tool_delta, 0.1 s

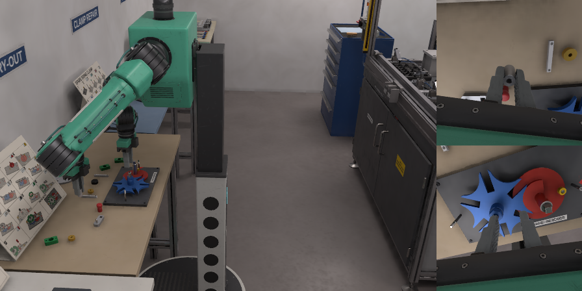R -364 888 1699, 0 100 0, 16 0 99, 31. L -529 928 1540, 0 100 0, 32 0 95, 16. Base. Camera 1009, 0 43 90, 100 -1 0

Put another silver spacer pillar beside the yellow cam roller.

R521548501500500517500 L454528485500499500484 B500500500
